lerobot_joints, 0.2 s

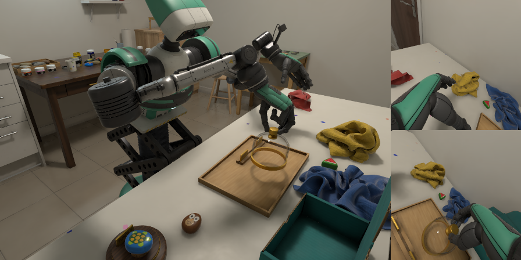R joints 114 43 -80 110 72 -75 45, 571 -58 153, 1 -1 -100, 91 40 1, 19, tips 15 31 125, 24 64 126, 7 65 126, -10 42 57, -21 41 51. L joints 39 57 7 139 51 -95 109, 522 256 206, 52 -57 -64, -62 -76 18, 96, tips 15 12 123, 21 -106 124, 4 -106 125, -13 -107 122, -28 -104 102. Torso joints 112. Base. Camera 781 -679 469, -55 69 -46, 78 63 0
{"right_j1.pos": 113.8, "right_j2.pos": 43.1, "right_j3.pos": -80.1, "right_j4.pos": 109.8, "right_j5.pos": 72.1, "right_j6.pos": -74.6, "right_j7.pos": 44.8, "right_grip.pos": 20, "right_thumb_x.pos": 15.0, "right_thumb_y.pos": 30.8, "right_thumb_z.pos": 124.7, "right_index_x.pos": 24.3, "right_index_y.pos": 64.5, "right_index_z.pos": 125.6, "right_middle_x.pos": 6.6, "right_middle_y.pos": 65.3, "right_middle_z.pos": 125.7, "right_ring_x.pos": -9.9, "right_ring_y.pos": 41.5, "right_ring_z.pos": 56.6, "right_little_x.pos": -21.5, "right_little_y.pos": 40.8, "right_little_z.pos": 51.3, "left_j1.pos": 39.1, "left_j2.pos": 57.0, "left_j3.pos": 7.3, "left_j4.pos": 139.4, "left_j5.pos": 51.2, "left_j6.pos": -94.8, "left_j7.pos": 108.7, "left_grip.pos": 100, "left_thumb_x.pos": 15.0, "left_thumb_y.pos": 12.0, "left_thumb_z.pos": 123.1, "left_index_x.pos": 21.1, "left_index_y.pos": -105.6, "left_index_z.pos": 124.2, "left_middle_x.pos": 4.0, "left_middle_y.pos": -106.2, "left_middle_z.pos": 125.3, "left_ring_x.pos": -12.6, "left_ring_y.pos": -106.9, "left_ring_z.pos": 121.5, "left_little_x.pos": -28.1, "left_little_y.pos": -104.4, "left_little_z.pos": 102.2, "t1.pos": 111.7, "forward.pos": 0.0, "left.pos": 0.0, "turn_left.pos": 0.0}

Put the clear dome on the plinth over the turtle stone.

{"right_j1.pos": 112.7, "right_j2.pos": 52.3, "right_j3.pos": -76.6, "right_j4.pos": 111.7, "right_j5.pos": 80.5, "right_j6.pos": -71.9, "right_j7.pos": 29.5, "right_grip.pos": 4, "right_thumb_x.pos": 16.2, "right_thumb_y.pos": 48.4, "right_thumb_z.pos": 119.4, "right_index_x.pos": 22.8, "right_index_y.pos": 55.7, "right_index_z.pos": 123.2, "right_middle_x.pos": 6.2, "right_middle_y.pos": 56.1, "right_middle_z.pos": 122.4, "right_ring_x.pos": -9.9, "right_ring_y.pos": 42.5, "right_ring_z.pos": 55.7, "right_little_x.pos": -21.4, "right_little_y.pos": 41.8, "right_little_z.pos": 50.4, "left_j1.pos": 38.8, "left_j2.pos": 56.9, "left_j3.pos": 7.3, "left_j4.pos": 139.4, "left_j5.pos": 51.0, "left_j6.pos": -94.6, "left_j7.pos": 108.7, "left_grip.pos": 100, "left_thumb_x.pos": 15.0, "left_thumb_y.pos": 12.0, "left_thumb_z.pos": 123.1, "left_index_x.pos": 21.1, "left_index_y.pos": -105.6, "left_index_z.pos": 124.2, "left_middle_x.pos": 4.0, "left_middle_y.pos": -106.2, "left_middle_z.pos": 125.3, "left_ring_x.pos": -12.6, "left_ring_y.pos": -106.9, "left_ring_z.pos": 121.5, "left_little_x.pos": -28.1, "left_little_y.pos": -104.4, "left_little_z.pos": 102.2, "t1.pos": 112.8, "forward.pos": -0.1, "left.pos": 0.0, "turn_left.pos": 0.0}
